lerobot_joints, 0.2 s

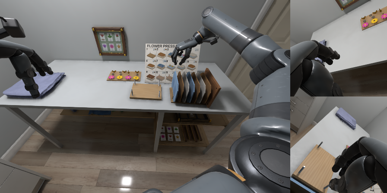R joints 74 82 -59 61 133 -83 -64, 614 -437 254, 6 11 -99, 45 89 13, 13, tips 17 32 124, 25 61 125, 6 62 124, -13 40 67. L joints 68 73 -29 131 78 -101 67, 496 161 356, 0 0 -100, -100 0 0, 96, tips 17 13 122, 29 -106 123, 6 -107 125, -18 -107 121. Torso joints 589. Base. Head -22 43. Camera 125 -31 549, 68 -27 -69, -37 -93 0
{"right_j1.pos": 74.2, "right_j2.pos": 81.5, "right_j3.pos": -58.9, "right_j4.pos": 61.0, "right_j5.pos": 133.2, "right_j6.pos": -83.2, "right_j7.pos": -64.0, "right_grip.pos": 13, "right_thumb_x.pos": 16.9, "right_thumb_y.pos": 32.4, "right_thumb_z.pos": 123.7, "right_index_x.pos": 24.8, "right_index_y.pos": 61.4, "right_index_z.pos": 124.7, "right_middle_x.pos": 5.6, "right_middle_y.pos": 61.8, "right_middle_z.pos": 124.5, "right_ring_x.pos": -13.1, "right_ring_y.pos": 40.0, "right_ring_z.pos": 66.9, "left_j1.pos": 68.0, "left_j2.pos": 73.3, "left_j3.pos": -29.3, "left_j4.pos": 131.5, "left_j5.pos": 78.5, "left_j6.pos": -101.1, "left_j7.pos": 67.5, "left_grip.pos": 100, "left_thumb_x.pos": 16.9, "left_thumb_y.pos": 12.7, "left_thumb_z.pos": 122.0, "left_index_x.pos": 29.1, "left_index_y.pos": -106.0, "left_index_z.pos": 123.5, "left_middle_x.pos": 5.6, "left_middle_y.pos": -106.9, "left_middle_z.pos": 124.6, "left_ring_x.pos": -18.0, "left_ring_y.pos": -107.0, "left_ring_z.pos": 121.0, "t1.pos": 589.1, "forward.pos": 0.0, "left.pos": 0.0, "turn_left.pos": 0.0, "pan.pos": -21.9, "tilt.pos": 43.4}

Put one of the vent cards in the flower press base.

{"right_j1.pos": 74.5, "right_j2.pos": 80.9, "right_j3.pos": -59.0, "right_j4.pos": 60.6, "right_j5.pos": 132.8, "right_j6.pos": -83.3, "right_j7.pos": -63.8, "right_grip.pos": 14, "right_thumb_x.pos": 17.0, "right_thumb_y.pos": 31.9, "right_thumb_z.pos": 123.8, "right_index_x.pos": 24.7, "right_index_y.pos": 61.8, "right_index_z.pos": 124.8, "right_middle_x.pos": 5.6, "right_middle_y.pos": 61.4, "right_middle_z.pos": 124.5, "right_ring_x.pos": -13.1, "right_ring_y.pos": 40.0, "right_ring_z.pos": 67.1, "left_j1.pos": 67.6, "left_j2.pos": 73.5, "left_j3.pos": -29.3, "left_j4.pos": 131.1, "left_j5.pos": 78.3, "left_j6.pos": -100.7, "left_j7.pos": 67.0, "left_grip.pos": 100, "left_thumb_x.pos": 16.8, "left_thumb_y.pos": 12.6, "left_thumb_z.pos": 122.0, "left_index_x.pos": 29.1, "left_index_y.pos": -106.0, "left_index_z.pos": 123.5, "left_middle_x.pos": 5.6, "left_middle_y.pos": -106.9, "left_middle_z.pos": 124.6, "left_ring_x.pos": -18.0, "left_ring_y.pos": -107.0, "left_ring_z.pos": 121.0, "t1.pos": 589.1, "forward.pos": -11.3, "left.pos": 0.1, "turn_left.pos": -1.5, "pan.pos": -21.9, "tilt.pos": 43.4}
